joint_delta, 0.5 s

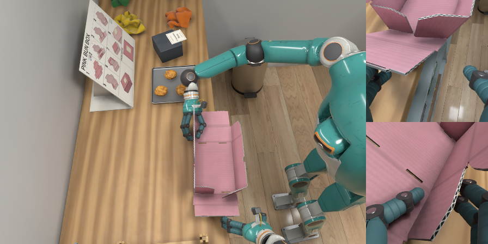R joints 59 52 -36 68 121 -71 -30, 569 -165 20, 4 86 -52, 78 30 55, 25, tips 0 -12 141, 12 34 147, -12 27 147. L joints 54 80 -46 113 110 -41 32, 480 180 57, 26 -70 -67, -96 -14 -23, 100, tips 0 59 146, 12 -58 147, -12 -57 146. Torso joints 447. Base. Camera 653 468 1115, -3 -54 -84, -99 15 -5

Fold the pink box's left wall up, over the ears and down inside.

R505493487484492504540508t500489504i500494499m500500500 L504499500497500497501501t500500500i500500500m500500500 T499 B500500500
